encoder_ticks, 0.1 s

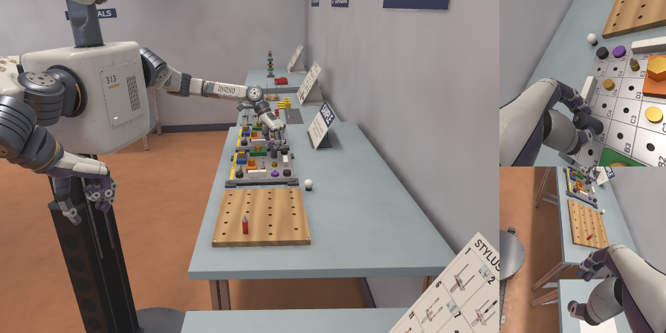R joints 62 113 -65 125 133 -67 -71, 295 -381 255, 0 0 -100, 26 97 0, 39, tips 15 20 124, 24 74 126, 6 74 125, -10 40 66, -22 39 59. L joints -37 65 29 94 99 -53 -50, 400 533 58, 2 -2 -100, -87 50 -3, 18, tips 15 -30 123, 24 -62 125, 6 -64 125, -10 -43 56, -22 -42 51. Torso joints 791. Base. Camera 792 -872 589, -31 87 -39, 95 31 -5
2751,3338,1308,3475,3565,1283,1244,39,15,20,124,24,74,126,6,74,125,-10,40,66,-22,39,59,1626,2790,2378,3116,3172,1446,1479,18,15,-30,123,24,-62,125,6,-64,125,-10,-43,56,-22,-42,51,791,0,0,2048

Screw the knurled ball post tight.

2751,3337,1307,3473,3566,1283,1242,40,15,19,124,23,74,126,7,74,125,-10,40,66,-21,40,59,1800,2845,2213,2989,3312,1279,1164,3,17,-52,116,21,-52,121,6,-53,120,-10,-43,56,-21,-41,51,791,0,0,2048
